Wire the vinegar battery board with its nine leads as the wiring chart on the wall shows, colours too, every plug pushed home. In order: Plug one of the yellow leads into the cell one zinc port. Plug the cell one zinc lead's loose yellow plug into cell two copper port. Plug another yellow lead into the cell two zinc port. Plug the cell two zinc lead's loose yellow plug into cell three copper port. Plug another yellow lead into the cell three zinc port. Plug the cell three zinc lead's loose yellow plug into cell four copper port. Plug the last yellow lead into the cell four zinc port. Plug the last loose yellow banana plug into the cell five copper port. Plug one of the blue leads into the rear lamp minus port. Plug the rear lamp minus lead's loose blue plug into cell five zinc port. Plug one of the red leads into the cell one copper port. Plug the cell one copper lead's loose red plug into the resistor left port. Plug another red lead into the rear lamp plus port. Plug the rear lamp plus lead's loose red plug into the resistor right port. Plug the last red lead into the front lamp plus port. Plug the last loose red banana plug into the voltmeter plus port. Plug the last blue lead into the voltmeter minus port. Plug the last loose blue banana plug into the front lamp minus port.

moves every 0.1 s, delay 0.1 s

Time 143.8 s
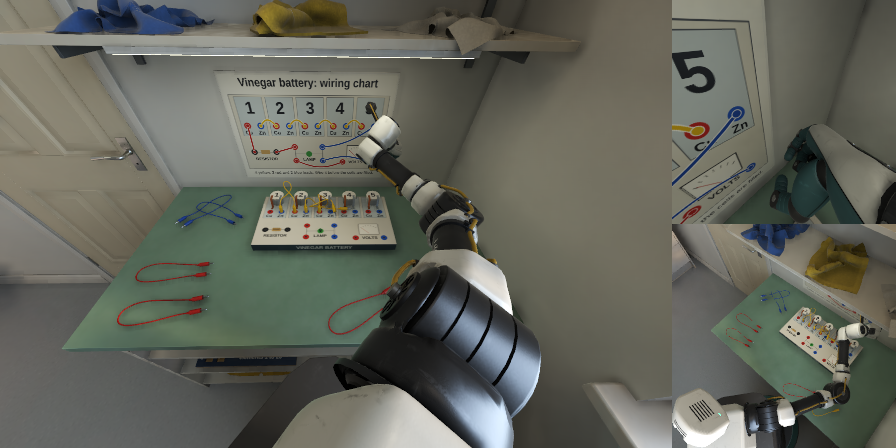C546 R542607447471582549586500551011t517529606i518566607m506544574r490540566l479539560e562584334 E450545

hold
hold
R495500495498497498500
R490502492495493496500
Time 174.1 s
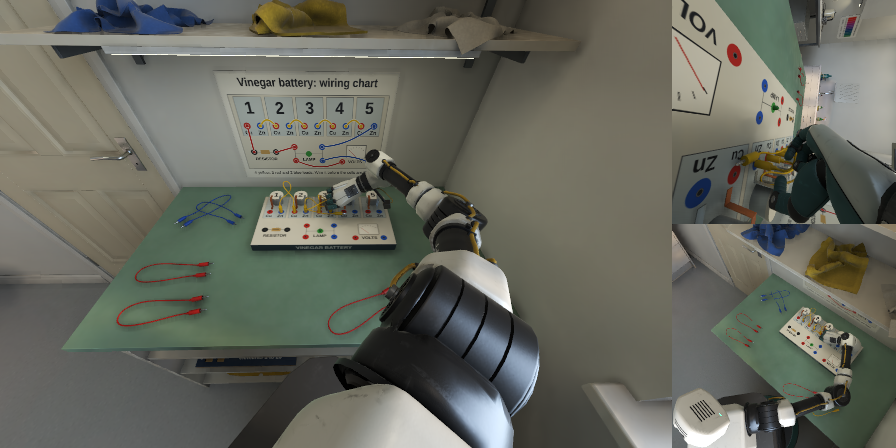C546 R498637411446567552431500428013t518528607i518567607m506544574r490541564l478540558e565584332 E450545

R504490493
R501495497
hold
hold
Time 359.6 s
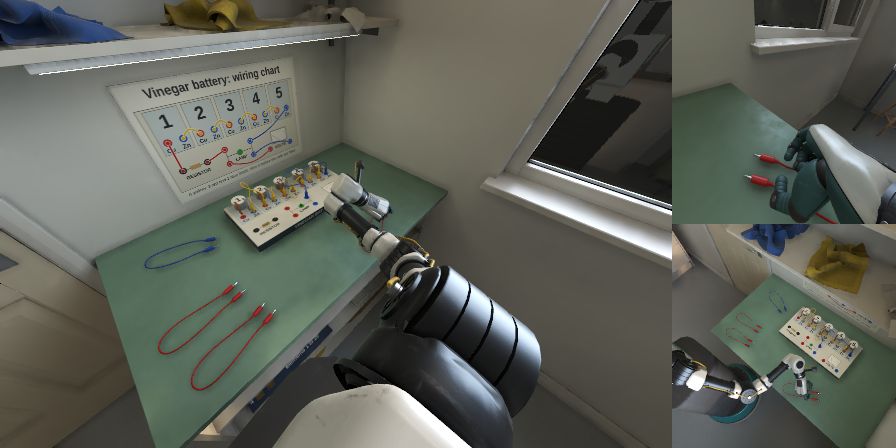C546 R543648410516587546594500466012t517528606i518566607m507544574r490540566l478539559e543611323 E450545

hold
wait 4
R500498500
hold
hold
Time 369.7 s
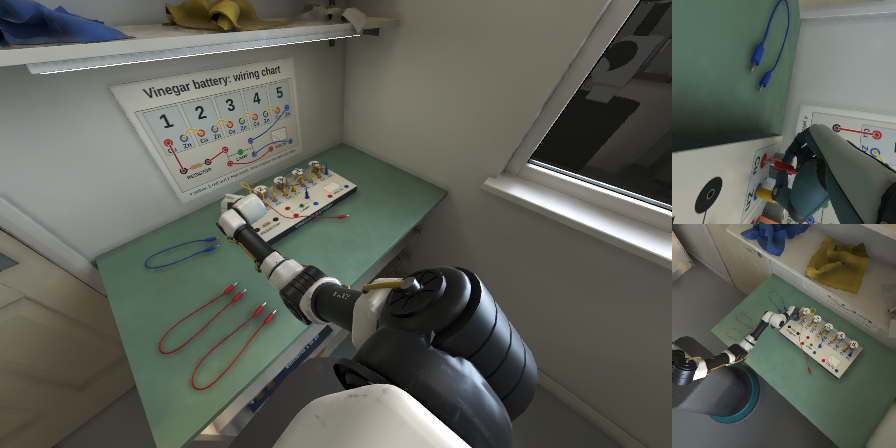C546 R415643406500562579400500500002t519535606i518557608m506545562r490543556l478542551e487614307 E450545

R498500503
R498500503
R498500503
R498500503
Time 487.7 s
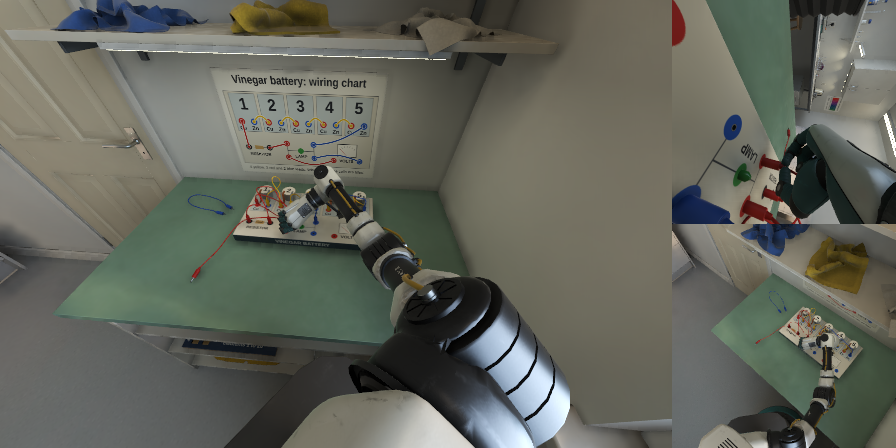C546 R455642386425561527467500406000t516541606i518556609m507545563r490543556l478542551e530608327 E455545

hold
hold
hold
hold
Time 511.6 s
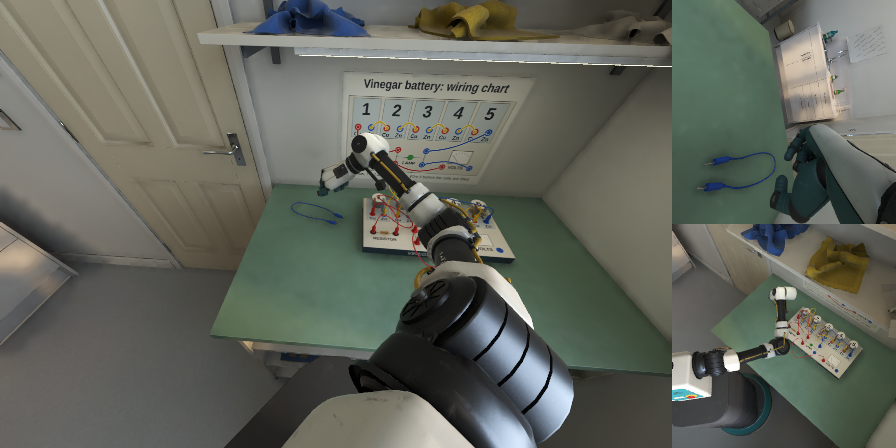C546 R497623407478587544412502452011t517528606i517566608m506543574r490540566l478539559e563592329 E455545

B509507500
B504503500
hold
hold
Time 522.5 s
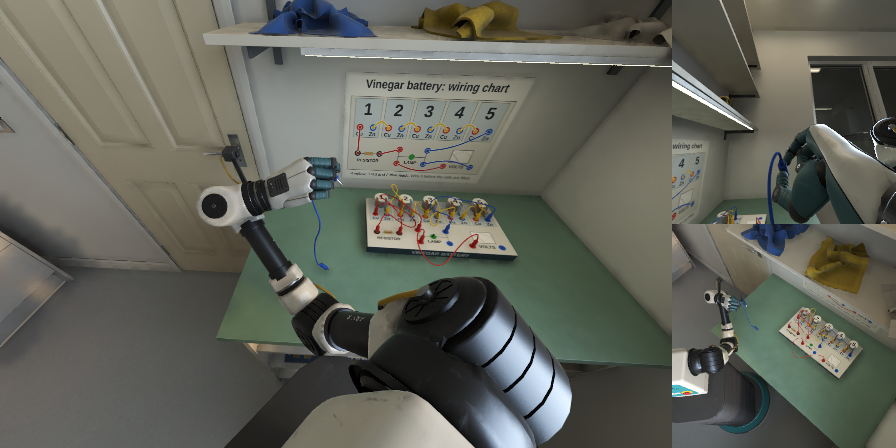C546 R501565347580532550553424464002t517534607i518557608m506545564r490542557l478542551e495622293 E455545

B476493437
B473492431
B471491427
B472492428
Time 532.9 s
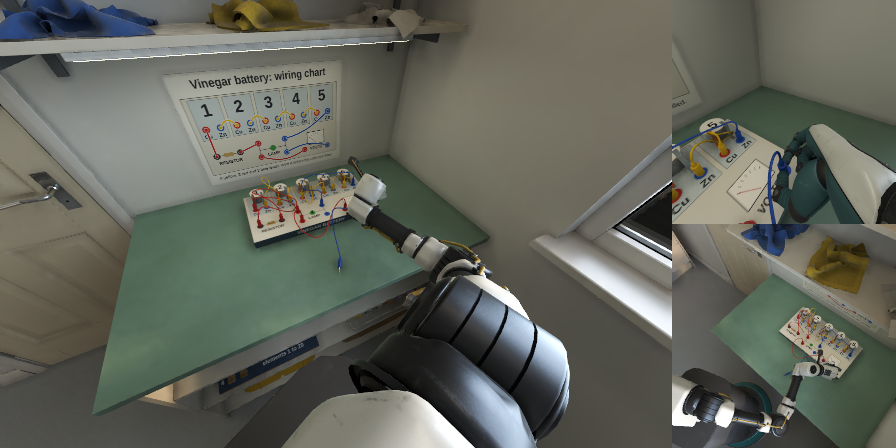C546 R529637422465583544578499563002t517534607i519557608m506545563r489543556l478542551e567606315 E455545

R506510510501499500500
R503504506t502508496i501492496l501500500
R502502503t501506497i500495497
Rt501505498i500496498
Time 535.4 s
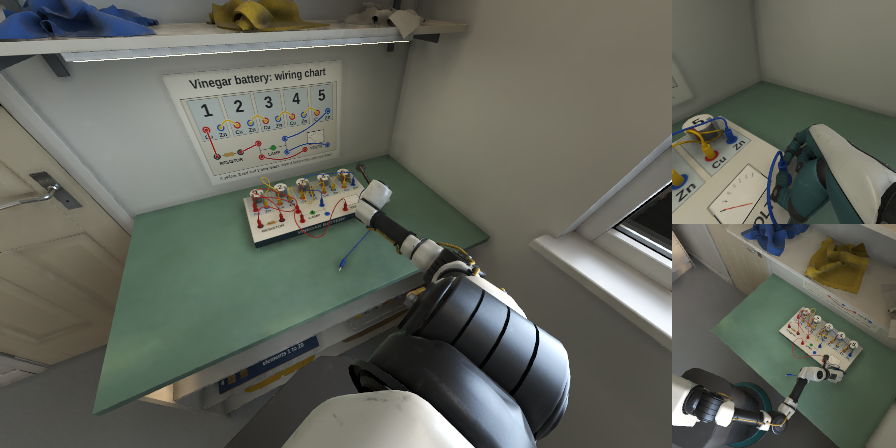C546 R533645426463582544577500564002t518534607i519557608m506545563r490543556l478542551e566608314 E455545

R501500496
R500499498
hold
hold
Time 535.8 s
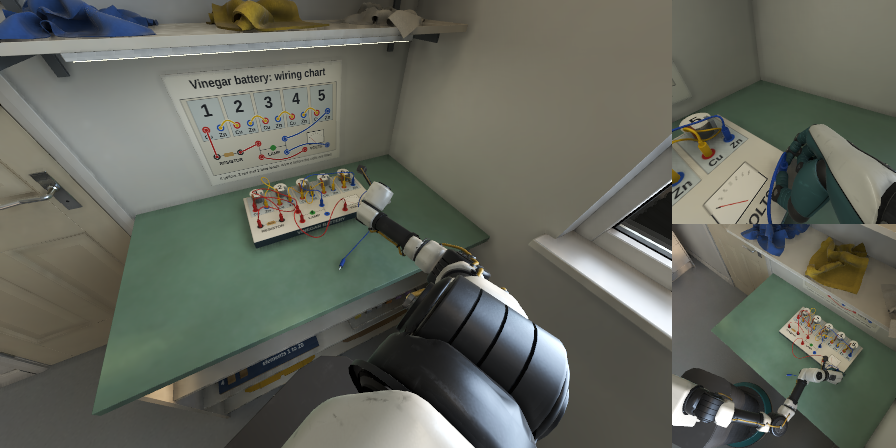C546 R534646425463582544577500564002t518534607i518557608m506545563r490543556l478542551e567608314 E455545

R500497499
R500494499
R499492499t500509496i501493496
R499492499t500506497i501495497
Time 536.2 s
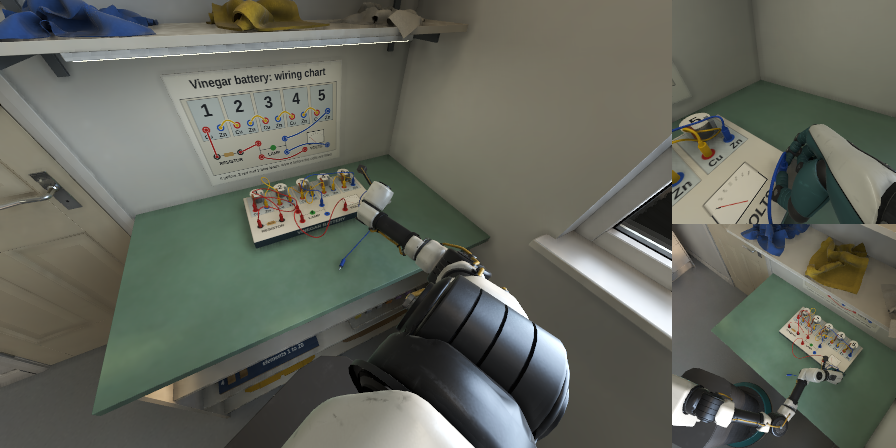C546 R534645425463582544577500564002t518534607i518557608m506545563r490543556l478542551e568607314 E455545

R499492499t501505498i501496498l500500501
R500493499m500500501
R500495499r500500501
hold
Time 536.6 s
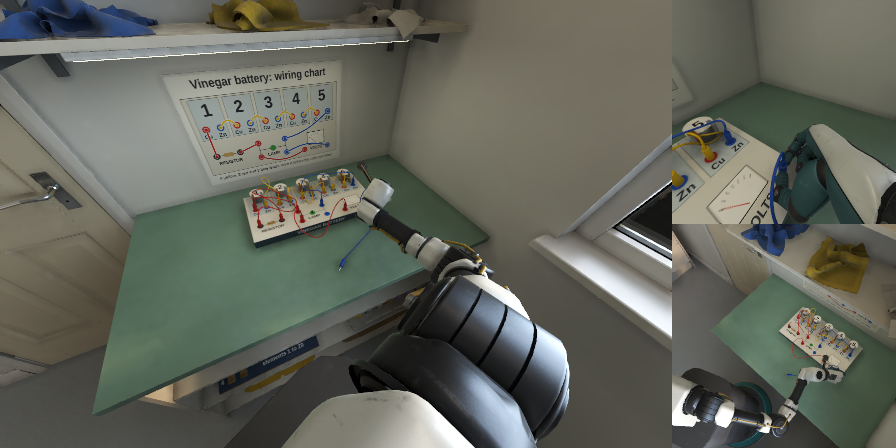C546 R534643425463582544577500564002t518534607i519557608m506545563r490543556l478542551e569606314 E455545

R499497499
hold
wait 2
R498501500
R497505502
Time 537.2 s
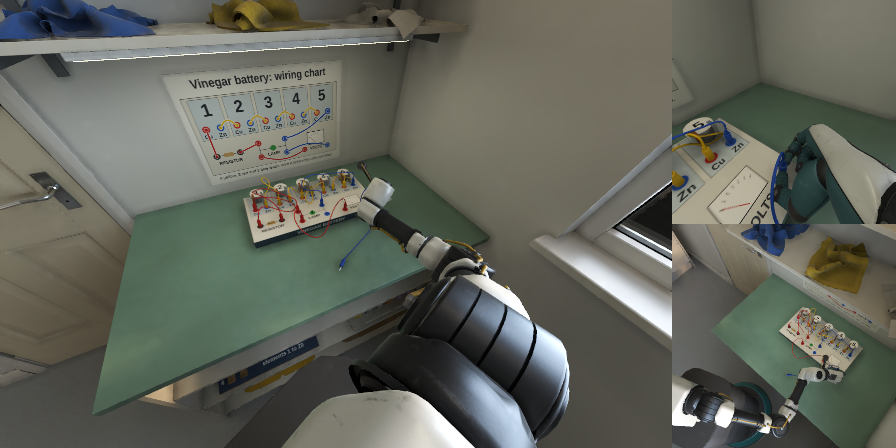C546 R534642425463582544577500564002t518534607i519557608m506545564r490543557l478542552e569605314 E455545

R497507503
R497506502
R498504500
R499504499
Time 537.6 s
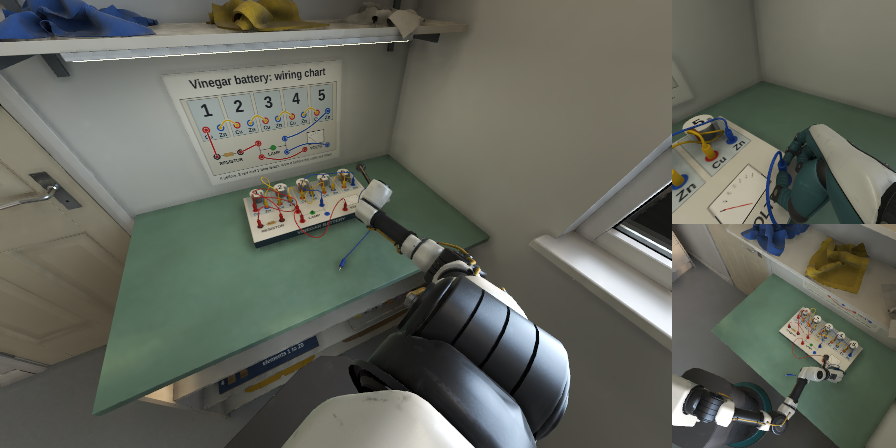C546 R533645426463582544577500564002t518534607i519557608m506545564r490543557l478542552e565608314 E455545

R500504499t500506497i501495497l501500500
R500504499t500507497i501494497r500500499
Rt500508496i501493497m500500499
hold
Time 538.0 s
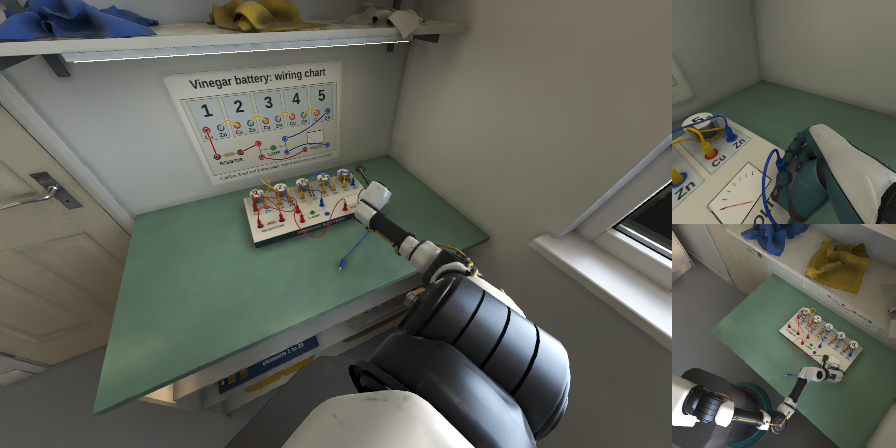C546 R533647427463582544577500564002t518534606i519557608m506545564r490543557l478542552e564609315 E455545

Rt500509495i501492496
Rt500510496l500500499
Rt500508497i501493496
Rt501503500i501498500
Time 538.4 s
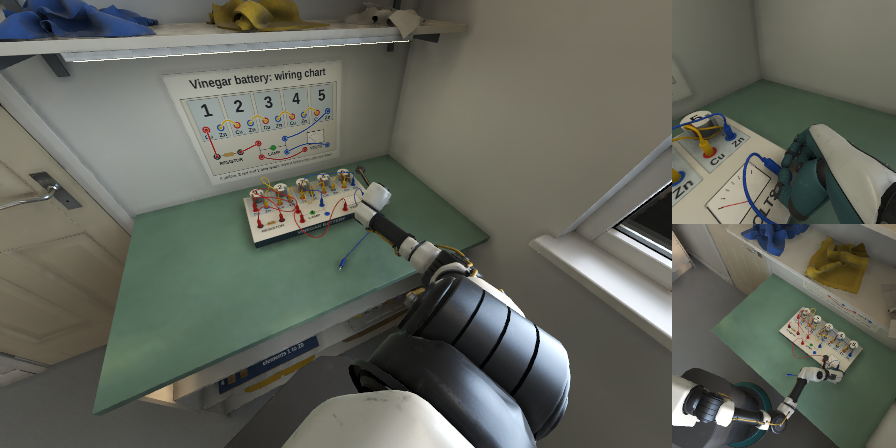C546 R533647426463582544577500564000t518540604i519552605m506545563r490543556l478542551e564609314 E455545

Rt501503499i501496499
Rt500501502i500498502m500499512r500497510l501497509
R499498499t500502502i500498501
Rt500503501i500497500m500500509
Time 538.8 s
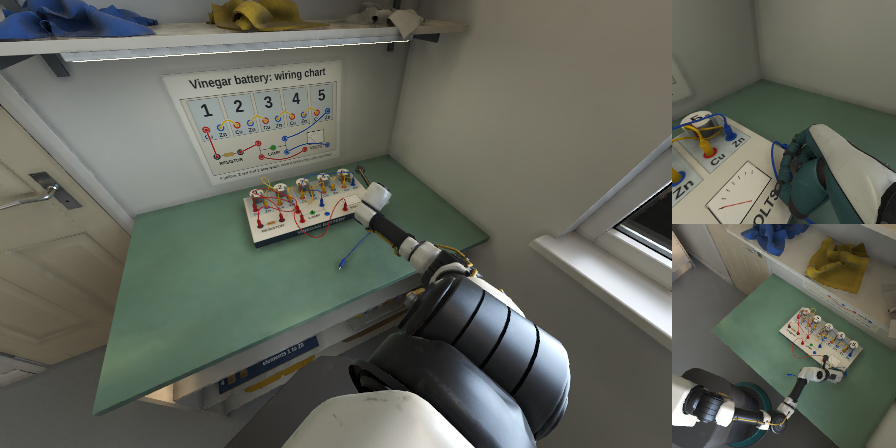C546 R533647426463582544577500564000t518540605i520551607m506544566r490542558l478540553e564609314 E455545

Rt500505500i500496499
Rt500505499
Rt500505499
Rt501502498i501499498
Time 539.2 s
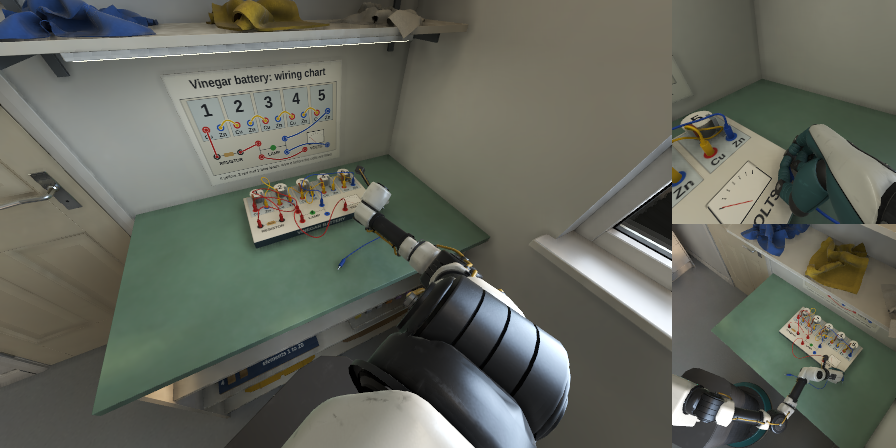C546 R533647426463582544577500564000t517541608i519552609m506544574r490540566l479539560e564609314 E455545

Rt501501498i500500498
Rt500493499i499507499
Rt500486499i498516500
Rt500483499i498519500
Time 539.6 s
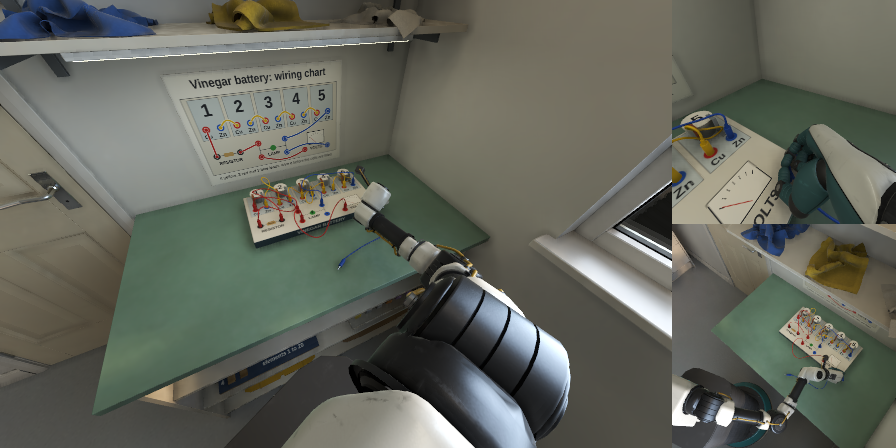C546 R533647426463582544577500564000t517538607i519556608m506544574r490540566l479539560e564609314 E455545

Rt500487500
Rt499492500
hold
hold
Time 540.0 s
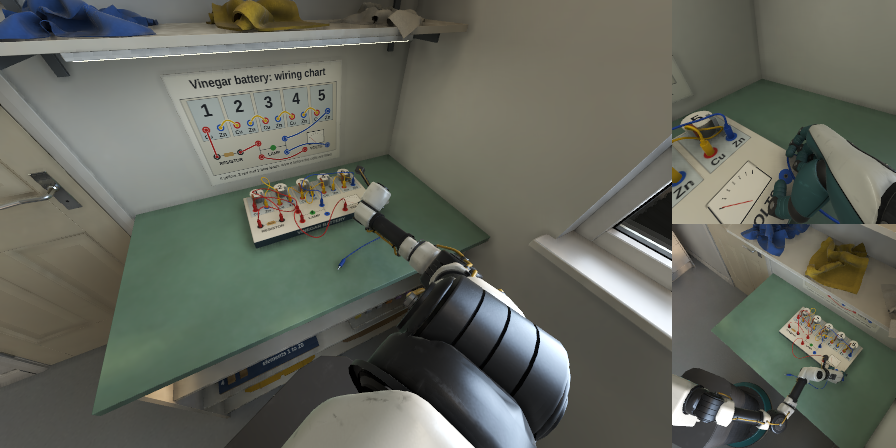C546 R533647426463582544577500564021t516522606i517573608m506544574r490540566l479539560e564609314 E455545

R500497499
hold
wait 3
R499497499
hold
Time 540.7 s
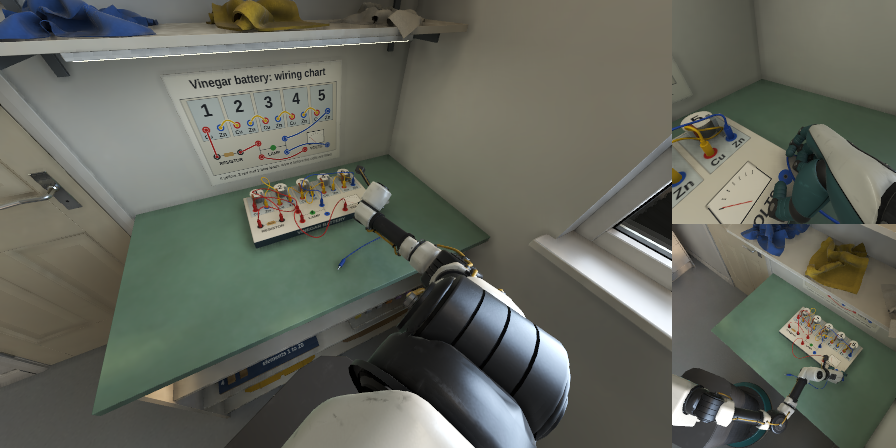C546 R533647426463582544577500564022t516521606i517573608m506544574r490540566l479539560e564609314 E455545

R500497499
R500495499
R500490499
R499485499
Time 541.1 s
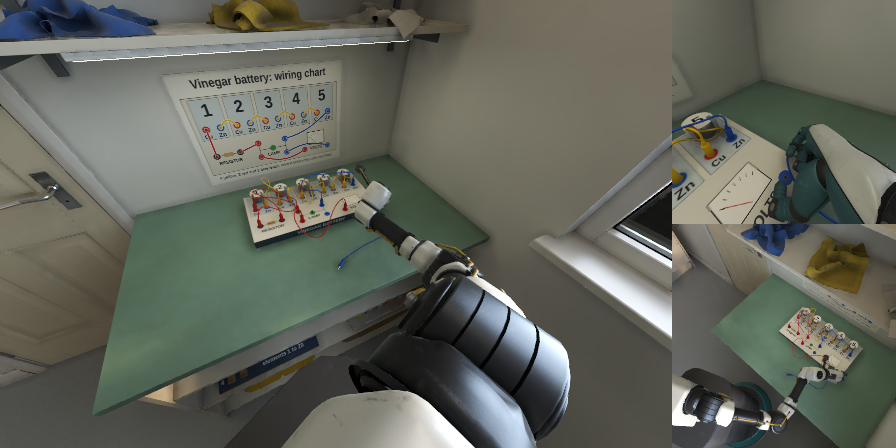C546 R533646426463582544577500564022t516521606i517573608m506544574r490540566l479539560e564609314 E455545

R499481498
R500479498
R500479499
R499484499
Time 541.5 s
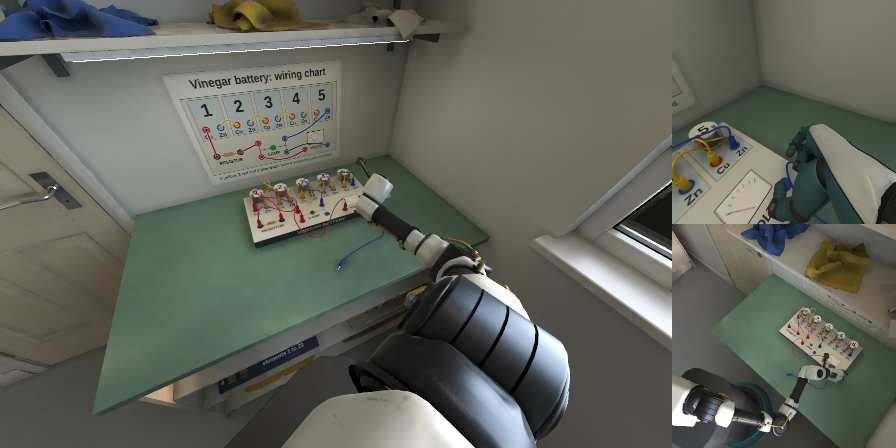C546 R533639426463582544577500564022t516521606i517573608m506544574r490540566l479539560e568605316 E455545

R499491499
hold
hold
R500496499t501505500i500495499
R500495499
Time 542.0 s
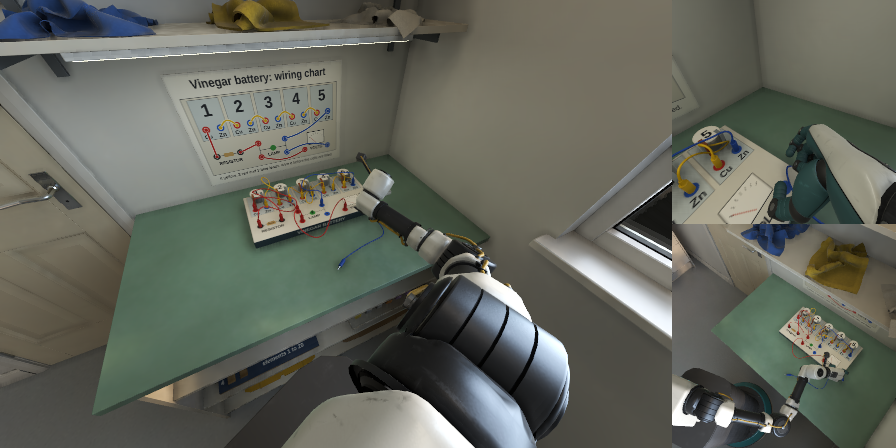C546 R533636426463582544577500564022t516521606i517573608m506544574r490540566l479539560e569603317 E455545

R500492499i501495500
R501488500i500496500
R510479504t500501500
R522472509t500502500
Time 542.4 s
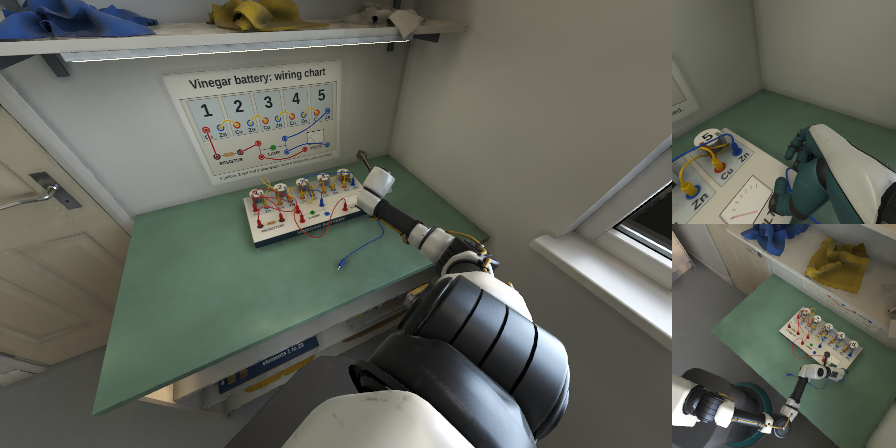C546 R533633426463582544577500564015t517526606i517567608m506544574r490540566l479539560e570601317 E455545

R533473514t500499500i500498500
R538479516t501503499i501496499m500500498r500501498l500501498
R532486513t500501500i500499500m500500499r500501500l500501500
R521491508i500502500m500500501l500500501
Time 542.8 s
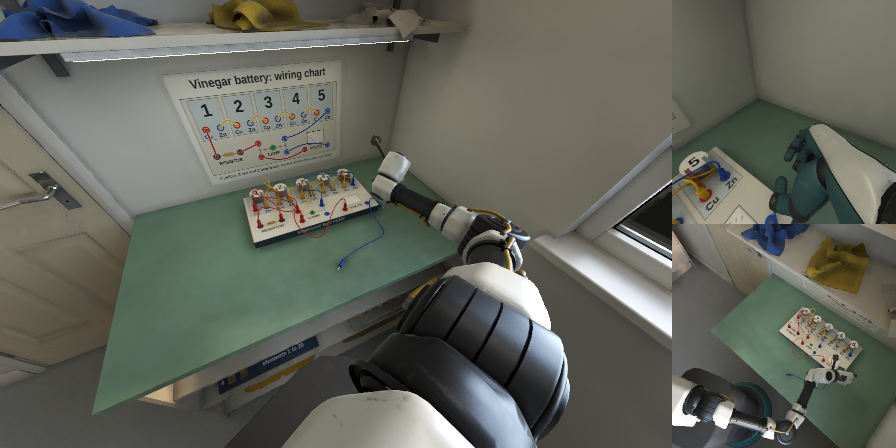C546 R545624432463582544577500564012t517527606i518564607m506544574r490540566l479539559e580585321 E455545

R509495503m500500501r500500501
hold
R500498498
hold
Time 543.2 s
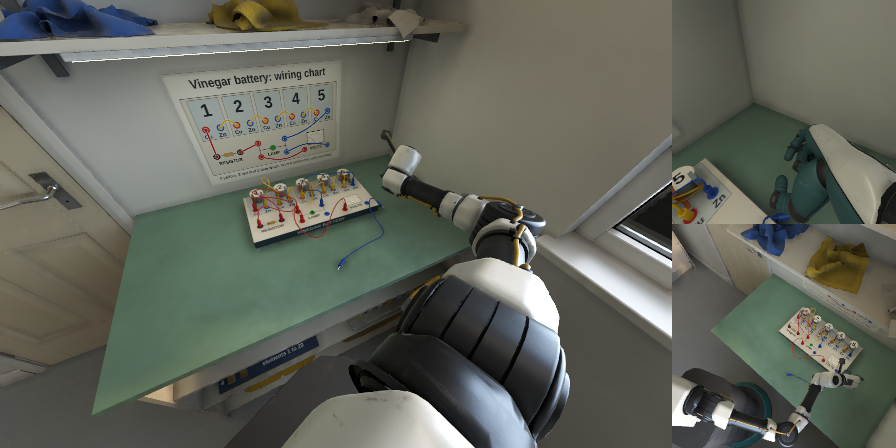C546 R551622435463582544577500564012t517528606i518566607m506544574r490541566l478539560e581580322 E455545

hold
hold
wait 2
R500499497
hold
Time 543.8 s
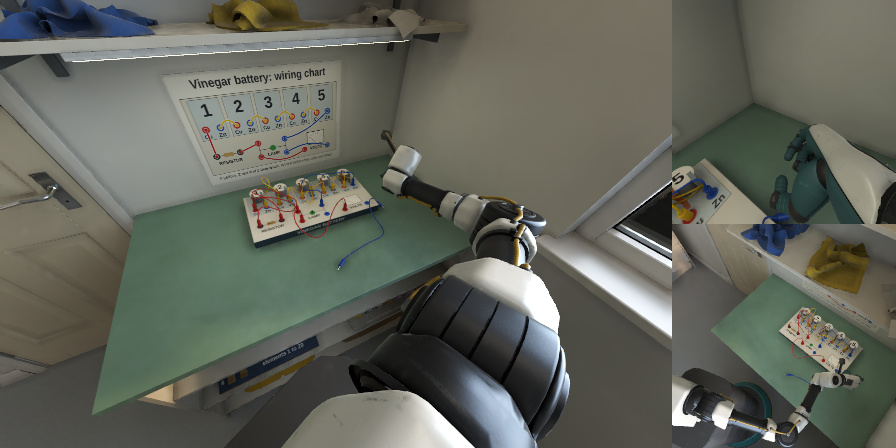C546 R551622435463582544577500564012t517528606i518566607m506544574r490541566l478539560e582579322 E455545

hold
hold
B499499500
B498494500
B495488500
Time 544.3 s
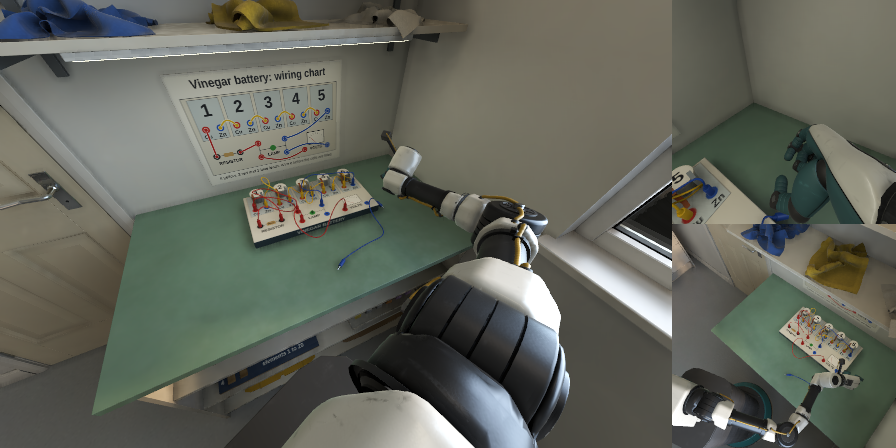C546 R551622435463582544577500564012t517528606i518566607m506544574r490541566l478539560e582579322 E455545

B492481500
B490476500
B489471500
B487468499
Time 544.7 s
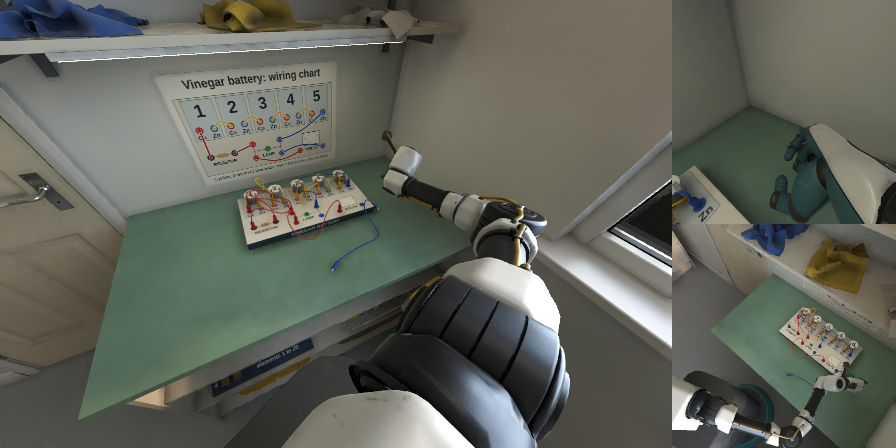C546 R552622435464582544577500564012t517528606i518566607m506544574r490541566l478539560e583579322 E455545

R498497498 B486466499
B486464500
B486465500
B486466500
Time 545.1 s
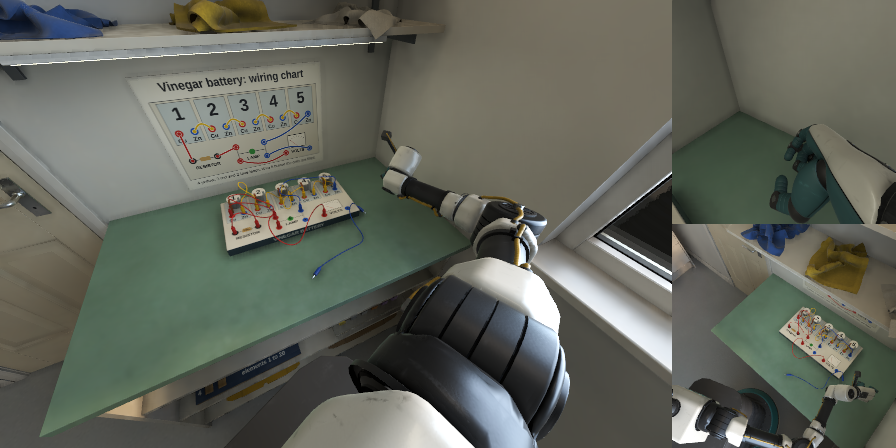C546 R551622435463582544577500564012t517528606i518566607m506544574r490541566l478539560e582579322 E455545

B487469500
B489472500
B491478500
B493483500
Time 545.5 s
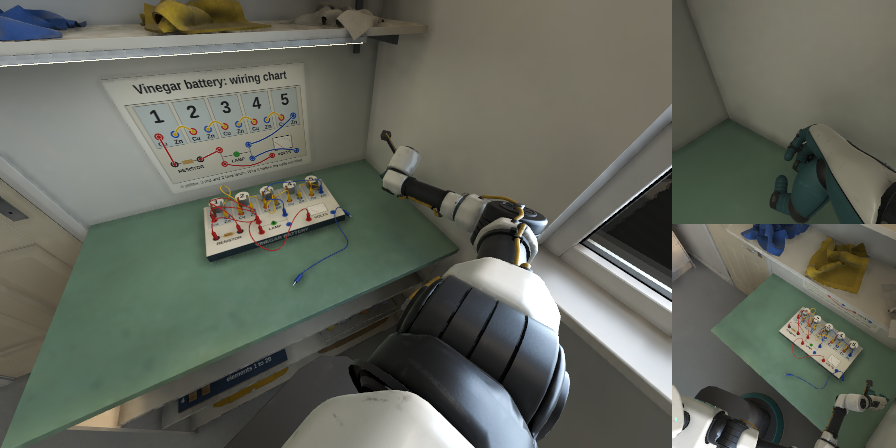C546 R551622434463582544577500564012t517528606i518566607m506544574r490541566l478539560e581579321 E455545

B495489500
hold
hold
hold
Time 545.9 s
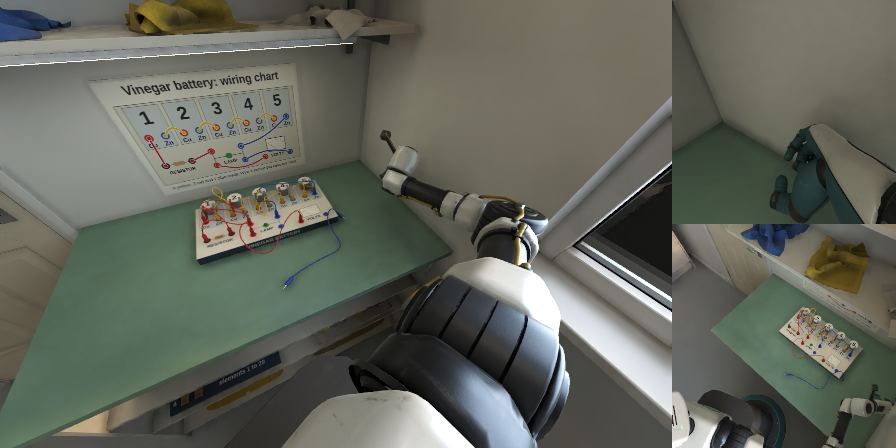C546 R550622434463582544577500564012t517528606i518566607m506544574r490541566l478539560e581579321 E455545

hold
hold
hold
hold
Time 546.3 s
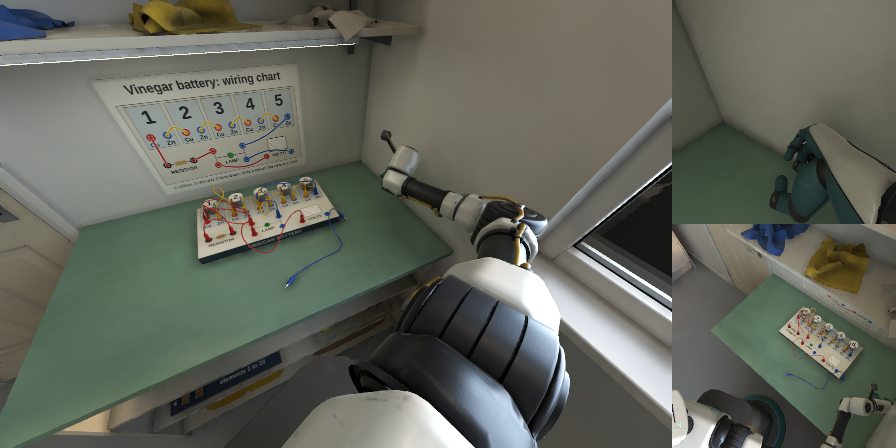C546 R551622435463582544577500564012t517528606i518566607m506544574r490541566l478539560e582579322 E455545

hold
hold
R494499493498498498500t500499500
R487501488495495496500
